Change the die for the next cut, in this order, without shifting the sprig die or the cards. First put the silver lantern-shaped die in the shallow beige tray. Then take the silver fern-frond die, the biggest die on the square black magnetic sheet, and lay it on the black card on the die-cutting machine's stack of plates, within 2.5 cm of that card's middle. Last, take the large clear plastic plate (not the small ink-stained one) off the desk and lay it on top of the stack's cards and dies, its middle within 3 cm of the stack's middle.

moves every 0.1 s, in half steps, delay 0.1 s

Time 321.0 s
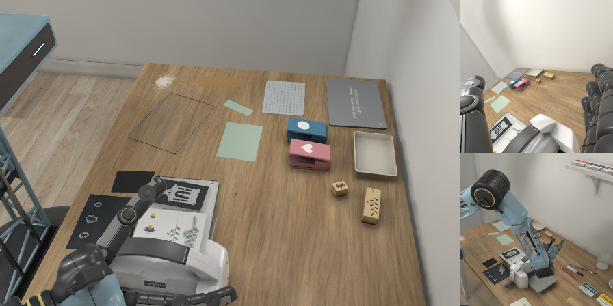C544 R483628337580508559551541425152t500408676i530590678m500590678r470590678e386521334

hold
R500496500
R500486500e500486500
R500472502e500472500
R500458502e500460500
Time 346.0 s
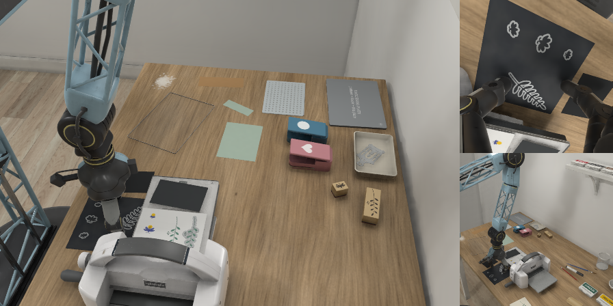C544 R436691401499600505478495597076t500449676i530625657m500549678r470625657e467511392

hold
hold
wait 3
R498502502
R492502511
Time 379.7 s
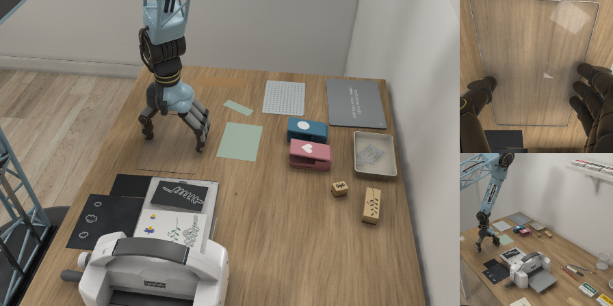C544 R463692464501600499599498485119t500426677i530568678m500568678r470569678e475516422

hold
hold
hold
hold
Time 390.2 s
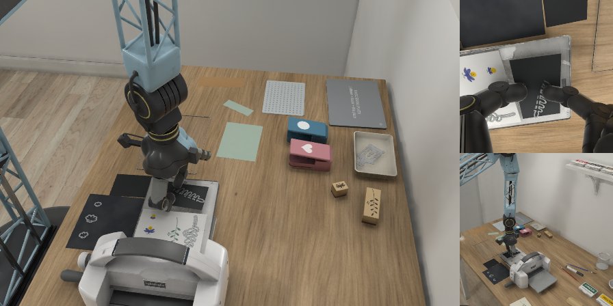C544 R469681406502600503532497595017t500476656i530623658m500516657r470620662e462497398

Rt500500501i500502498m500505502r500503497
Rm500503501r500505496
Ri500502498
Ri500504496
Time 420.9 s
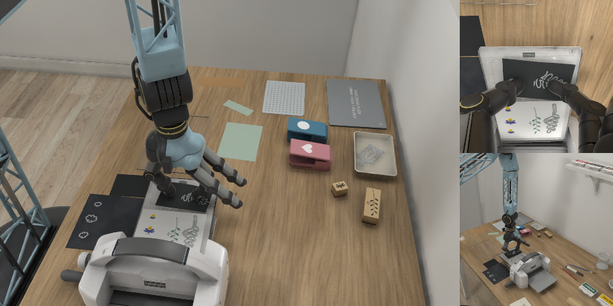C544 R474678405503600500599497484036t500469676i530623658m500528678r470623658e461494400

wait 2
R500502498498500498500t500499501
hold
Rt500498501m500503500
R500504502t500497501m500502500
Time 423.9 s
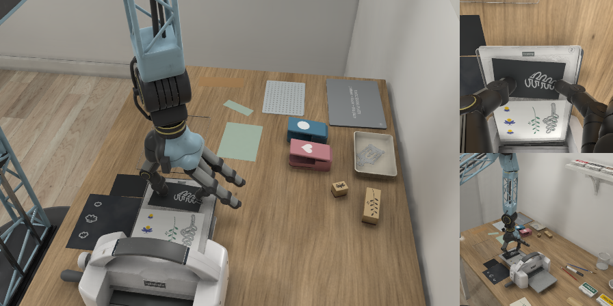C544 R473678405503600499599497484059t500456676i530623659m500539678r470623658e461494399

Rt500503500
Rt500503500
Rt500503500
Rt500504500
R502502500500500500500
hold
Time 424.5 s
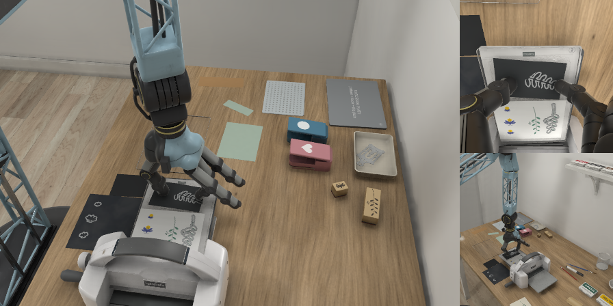C544 R473678405503600499599497484057t500458676i530623659m500539678r470623658e461494399

R502502500500500500500
Rr500502498
R502502498t500498500m500503500
R504502499t500500499m500501500
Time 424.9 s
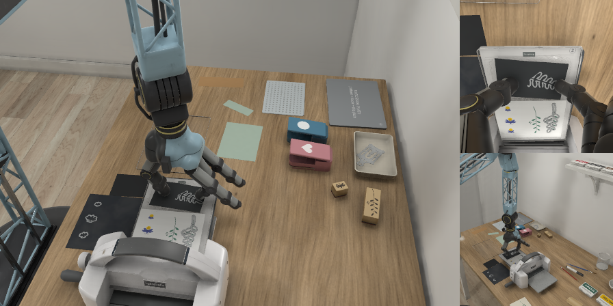C544 R473678405503600499599497484056t500460676i530623659m500539678r470623658e461494401

R506502499t500496500m500505500
R506502501t500498500m500501500
R506502501t500495500m500504500
R506502501t500493500m500504500
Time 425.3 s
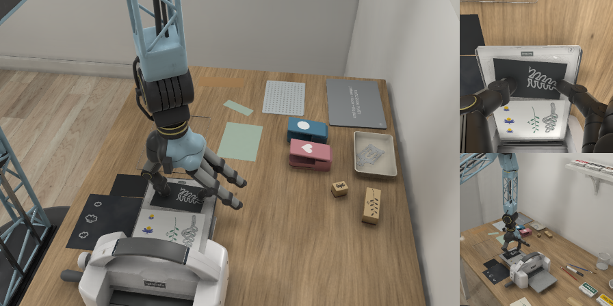C544 R474678405503600499599497484061t500458676i530623659m500542678r470623659e462494402

R506502501500500500500t500492500
hold
R500500500t500495500
hold
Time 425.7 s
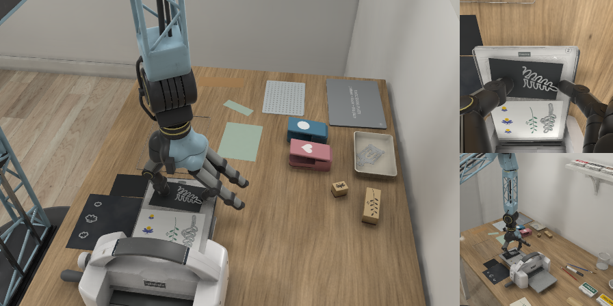C544 R475678405502600499599498484070t500451676i530623659m500545678r470623659e462494404

hold
Rt500499500
Rt500501500
R500496500
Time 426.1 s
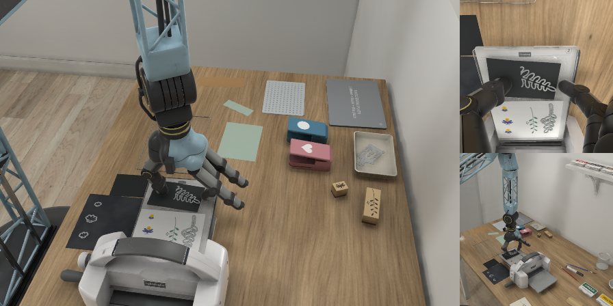C544 R475678405502600499599498484073t500449676i530623659m500545678r470623659e462494403

R500488500t500499500i500502498r500502498
R492486501500494500500t500504500m500496500
R481492505500486500500t500507500m500495500
R471498506502482498500t500511500m500492500
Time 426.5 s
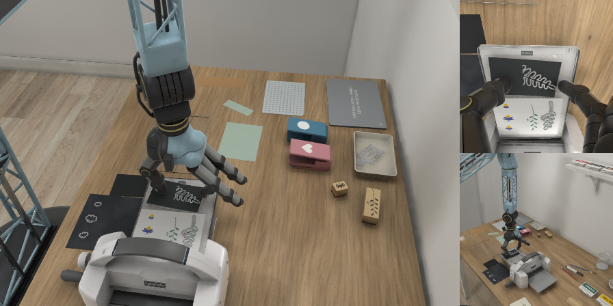C544 R474676405503600499599497487070t500451676i530622659m500544678r470622659e461492404

R467500505502482498500t500512500m500490500
R475500505500486498500t500512500m500490500
Rt500505500m500495500
Rt500505500m500496500
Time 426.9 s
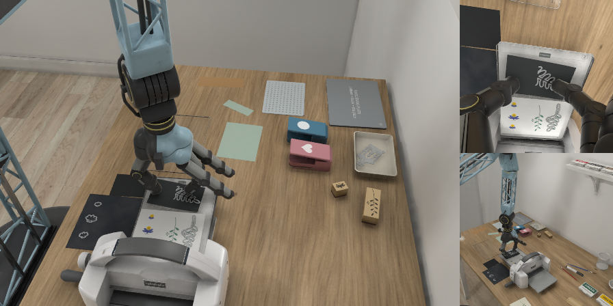C544 R468676406504600500600496498046t500463676i530622659m500533678r470622659e458493395

Ri500502498m500496499r500502498
Rt500509498i500499500m500486496r500499500
Rt500502500i500503497m500498500r500503497
Rt500504500m500498501
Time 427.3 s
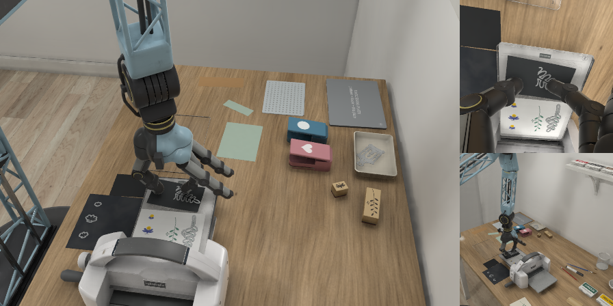C544 R468676406504600500600496498032t500469675i530619662m500524676r470619662e458493395

Rt500503501m500500502
Rm500497501
Rt500504500
Rt500504499i500503497m500494498r500503497
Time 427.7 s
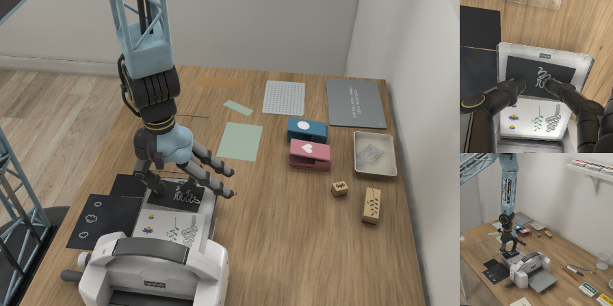C544 R468676406504600500600496498029t500472676i530621660m500524678r470621660e458493395

Rt500512496i500500499m500481493r500500499
Rt500502500i500504496m500501500r500504496
Rt500504499i500504497m500496499r500504497
Rt500496502i500507494m500510504r500507494
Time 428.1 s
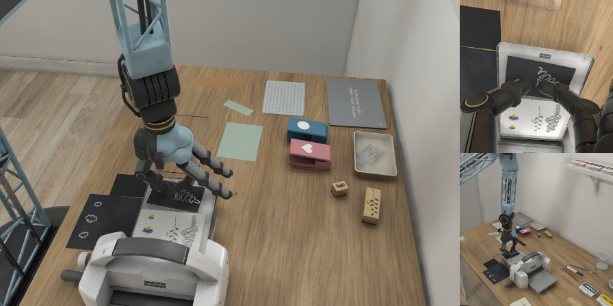C544 R468676406504600500600496498014t500478674i530619662m500515675r470619662e458493395

Ri500505496r500505496
Rm500506502
Ri500501499r500501499
hold
R500502500
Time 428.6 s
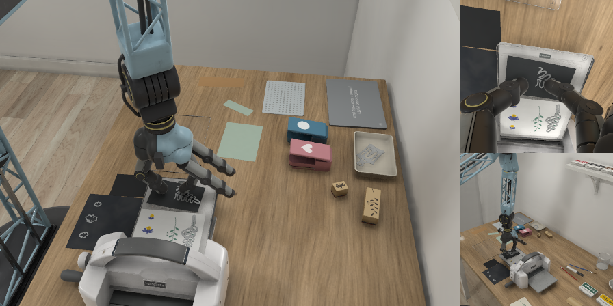C544 R468676406504600500600496498024t500475676i530624657m500522678r470624657e458493395

R498506500
R498508500
hold
R500502500
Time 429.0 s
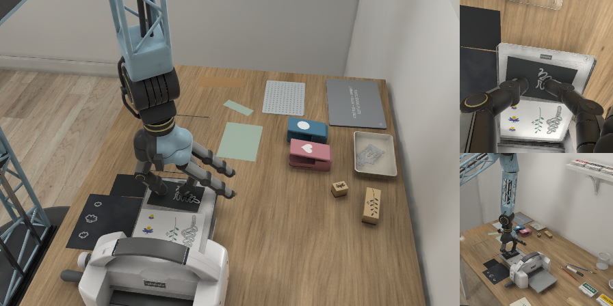C544 R468677407504600500600496498024t500475676i530625657m500522678r470625657e458494394

R500502500
R500504500
hold
R500502500
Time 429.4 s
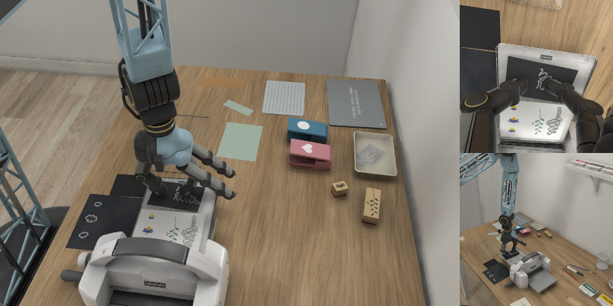C544 R468678407504600500600496498024t500475676i530625657m500522678r470625657e459494393

R500502500
R500504500
hold
R500506500
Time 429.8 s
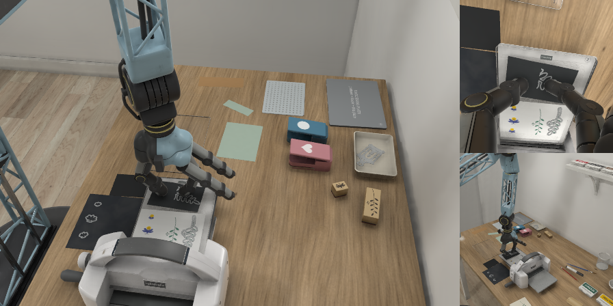C544 R468678407504600500600496498024t500476675i530625657m500522678r470625657e459495393

hold
R500506498
R500506498t500499501
R500500500
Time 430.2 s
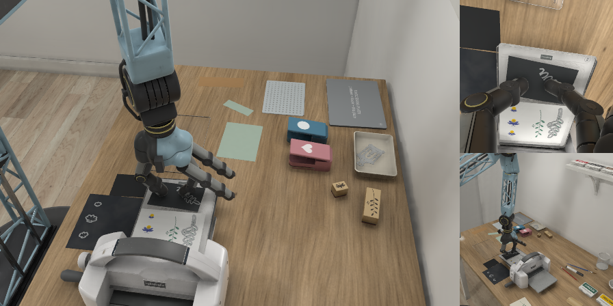C544 R468679407503600500600497498023t500476675i530625657m500522678r470625657e459495394

hold
hold
hold
Rt500498501
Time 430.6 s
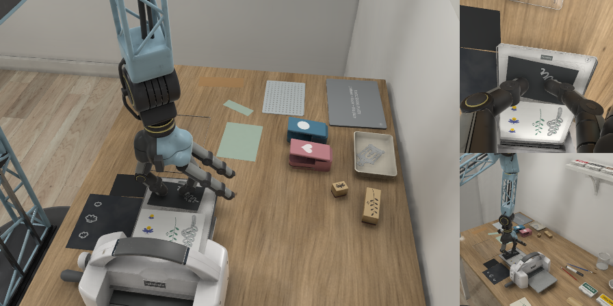C544 R468678407503600500600497498023t500476676i530625657m500522678r470625657e459495394

hold
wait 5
Rt500498501
R500502498500500500500
R502504498500500502500t500497501m500501500
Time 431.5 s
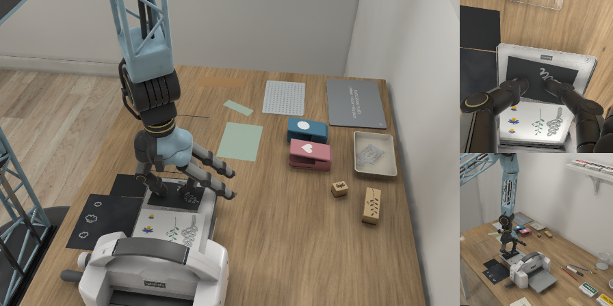C544 R468678407503600500600497498023t500476676i530625657m500522678r470625657e459495394

Rt500495501m500502500
R504502501t500496501m500501500
R504502499t500493501m500504500
R504504499t500496500m500501500
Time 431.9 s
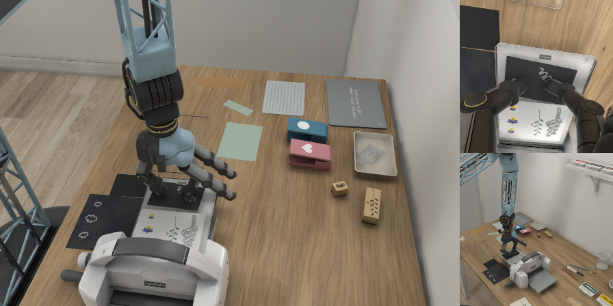C544 R469678406502600500600498498027t500473676i530625657m500523678r470625657e460494397

R506504501t500493500m500504500
Rt500495500m500502500
R504502501500500500500t500492500m500506500
R506502501t500495501m500504501
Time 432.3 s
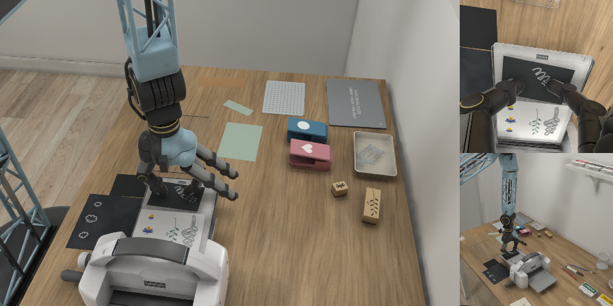C544 R470678406502600500600498498034t500469676i530625657m500526678r470625657e460494398

R506504501t500492501m500508501
R504504501t500493500m500508500
Rt500494500
R500502498m500505500
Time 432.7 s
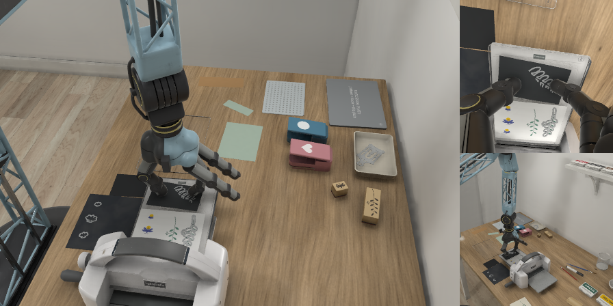C544 R471678407502600500600498498046t500464676i530625657m500533678r470625657e461494400

hold
R500502500t500498501m500502501
Rm500501501
Rt500499501m500500501
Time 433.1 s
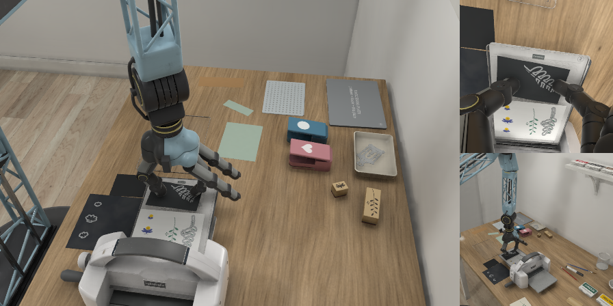C544 R471678406502600500600498498050t500462676i530625657m500536678r470625657e461494400

Rt500500501
Rt500501500m500499500
Rt500502500m500498500
R500500500
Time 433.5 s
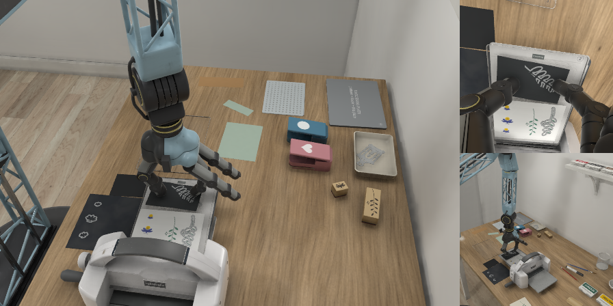C544 R471678407502600500600498498050t500462676i530625657m500535678r470625657e461494400

R500494500t500502500m500498500
R500490500
R494488499502496500500t500505500m500496500
R486490498502490500500t500504499i500499501m500494499r500499501
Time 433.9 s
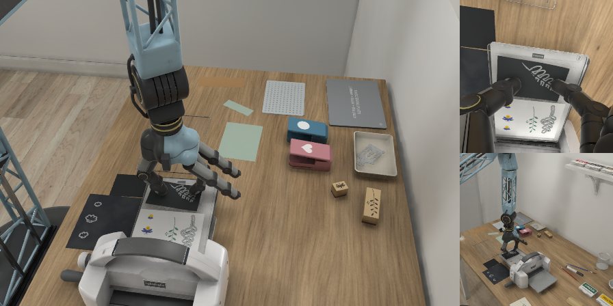C544 R471677406502600500600498498046t500464676i530625657m500533678r470625657e461493401

R476494497500486500500t500501500i500500499m500499500r500500499
R470498496500482500500t500503500i500500499m500498500r500500499
R470498496500480500500t500506500i500501499m500495500r500501499
R470498496500482500500t500510500m500491500
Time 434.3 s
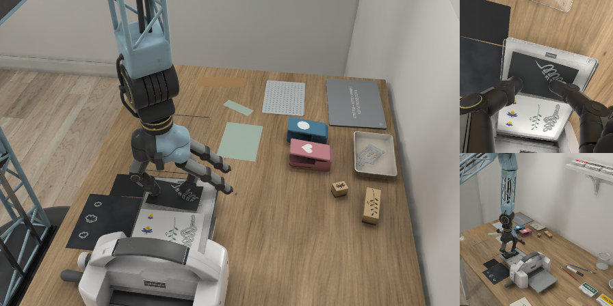C544 R466676406502600501600498509039t500468676i530624657m500529678r470624657e458492397

R474498498500484500500t500511500m500489500
R480500497500488500500t500505499i500498502m500494498r500498502
R488500498t500511496i500493506m500484494r500493506
R496500499500498500500t500502500i500500501m500499500r500500501
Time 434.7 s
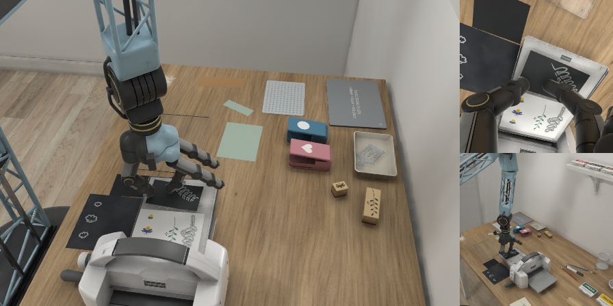C544 R461675405502600501598498520018t500477675i530624657m500518677r470624657e457492392

Rm500502501
Rt500508498i500499501m500491497r500499501
Rt500500501i500502498m500501502r500502498
Rt500503499i500501500m500497499r500501500
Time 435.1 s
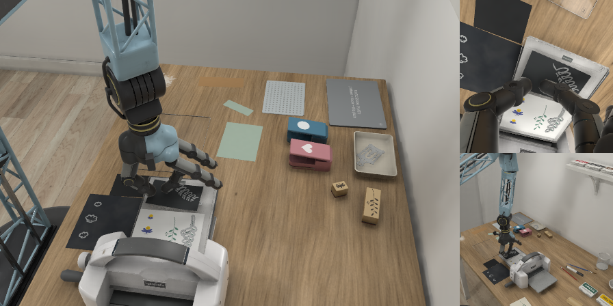C544 R461675405502600501598498520005t500483674i530622659m500511675r470622659e456492392

Rt500497502i500502498m500506503r500502498
Rt500498501i500501499r500501499
hold
hold
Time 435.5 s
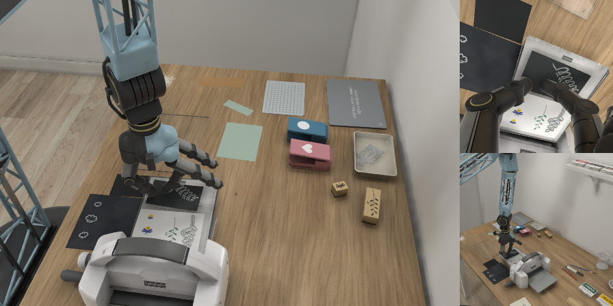C544 R461675405502600501598498520011t500482675i530624657m500516678r470624657e456492392

hold
hold
hold
R504492503500488500500t500498500m500502500
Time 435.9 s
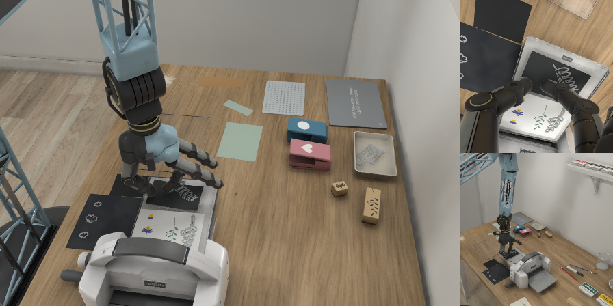C544 R461675405502600501598498520012t500481676i530624657m500516678r470624657e456492392

R508486503500478500500t500496500m500504500
R506488503500482500500
hold
hold
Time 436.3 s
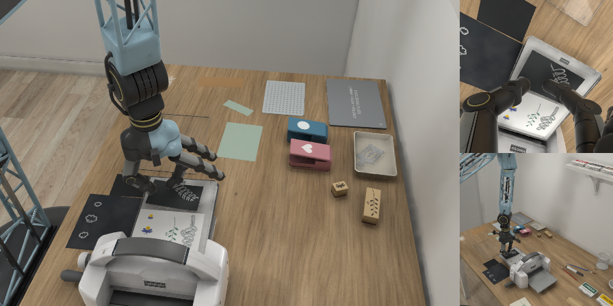C544 R462673406502600501595498531018t500478676i530624657m500520678r470624657e456489395

hold
Rm500501500
Rt500490504m500510503
Rt500469508m500533507
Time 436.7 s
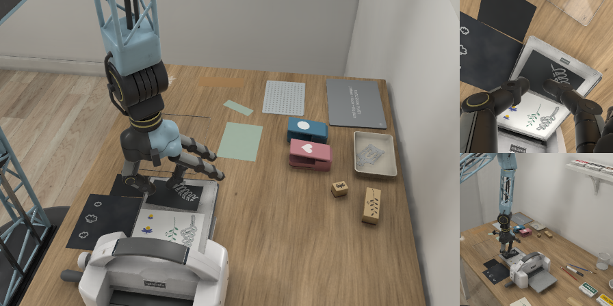C544 R462673405502600501595498531020t500477676i530624657m500521678r470624657e456489395

Rt500444504m500555503
Rt500441497m500555497
Rt500458493m500538493
hold
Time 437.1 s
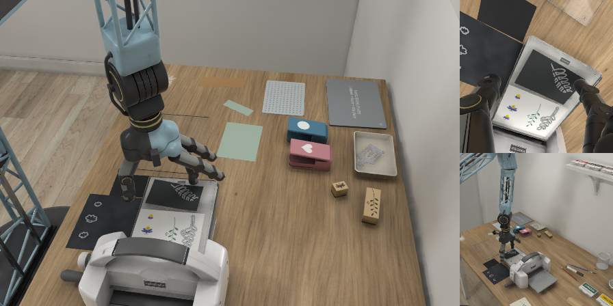C544 R462673405502600501595498531134t500422681i530624657m500579682r470624657e456489395

Rt500490496
hold
Rt500498499m500499500
R502500500500496500500t500503499m500496500
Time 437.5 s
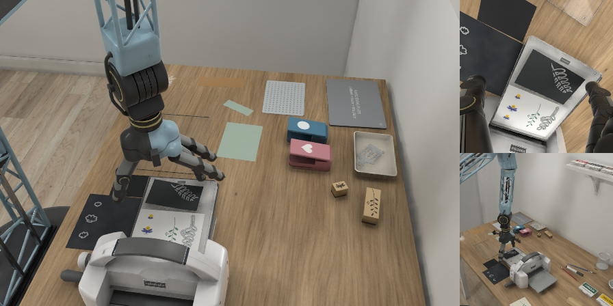C544 R462673405502600501595498531152t500408676i530624657m500590678r470624657e456489395

R506500503500490500500t500505500m500495500
R512500504500484500500t500507500m500493500
R516502504500476500500t500509500m500492500
R518502505500472502500t500510499m500490499
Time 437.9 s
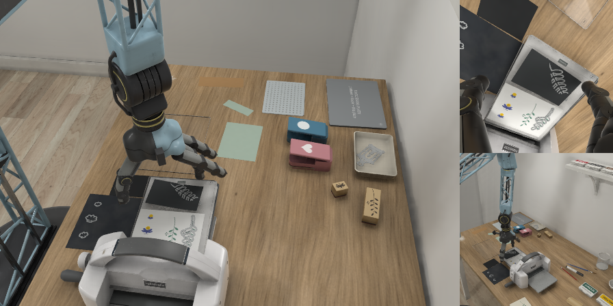C544 R464674406502600501592498539144t500415677i530624657m500582679r470624657e457489397

R518502505500472502500t500509499m500490499
R520500505500470500500t500507499m500490499
R518502505500470500500t500506500m500490500
R520502503500472500500t500506500m500489501
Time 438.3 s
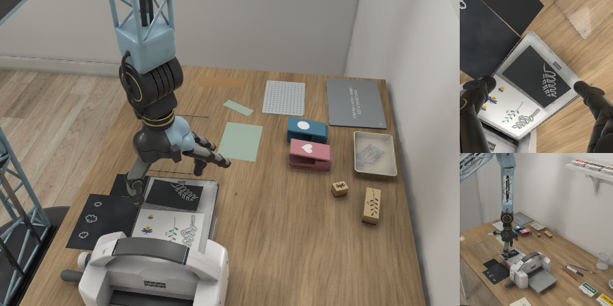C544 R468674407501600501581499558120t500425676i530624657m500569678r470624657e459490403

R520502505500472500500t500507500m500489501
R516500504500476500500t500508500m500489500
R510500503498484500500t500509500m500489500
R506500501498492500500t500509500m500489499
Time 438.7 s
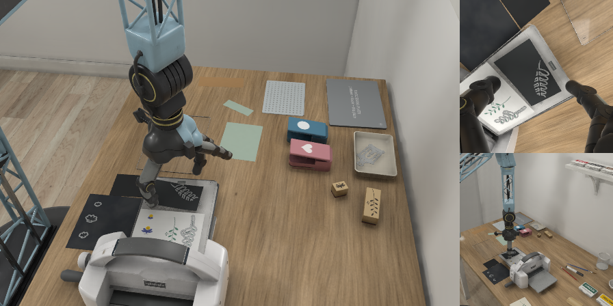C544 R471674408500600501569499572099t500433676i530624657m500555678r470624657e460490407

Rt500509500m500489494
Rt500509499m500488488
Rt500509500m500489485
Rt500509500m500490488
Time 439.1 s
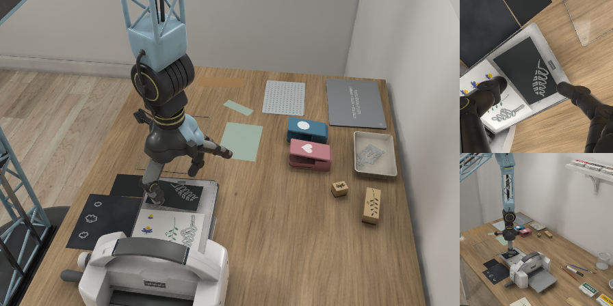C544 R472674408500600501567499574073t500443676i530624657m500539669r470624657e461490408

Rt500510496m500497494
Rt500511491m500497498
Rt500511486
Rt500510486
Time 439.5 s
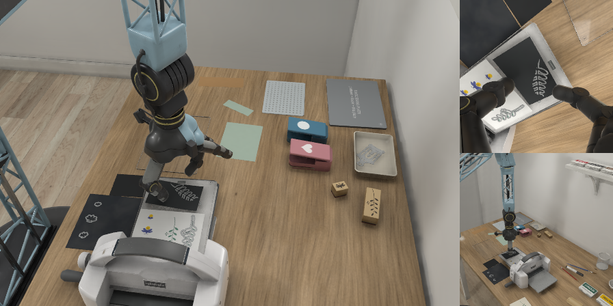C544 R472674408500600500568499574053t500456670i530624657m500533660r470624657e461490408

Rt500508492m500498499
Rt500503502i500497503m500491497r500497503
Rt500496503i500501500m500500499r500501500
Rt500499498m500501501
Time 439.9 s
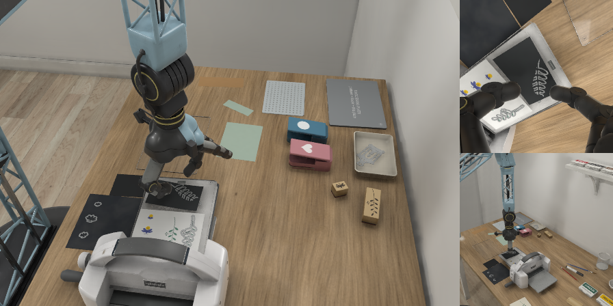C544 R472674408500600500568499574039t500465661i530624658m500527659r470624658e461490408

Rt500502496i500501499r500501499
Rt500504497
hold
Rt500503499
Ri500503497
Rr500503497
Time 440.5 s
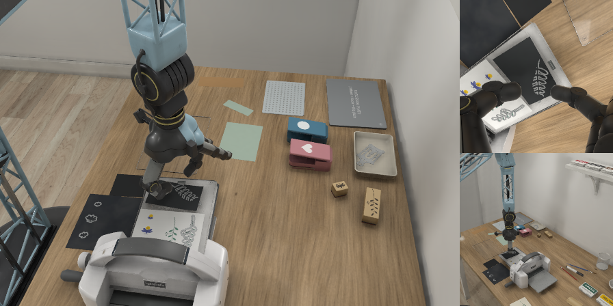C544 R472674408500600500568499574039t500468658i530623659m500530660r470623659e461490408

Rt500501500
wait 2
R498506502502498500500
R497514504502494500500
R497524506500490498500
R497530508500488498500
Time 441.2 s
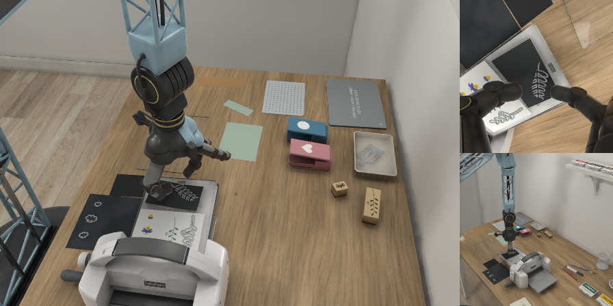C544 R471676409500600501565499576038t500468658i530623659m500530660r470622659e461492407

R495530505500490500500
R498526502
R500516502500498500500
hold
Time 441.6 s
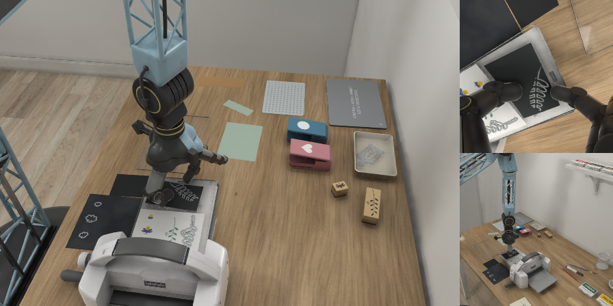C544 R471682410500600501561499579038t500468658i530623659m500530660r470622659e465497406

hold
hold
R500502500
hold
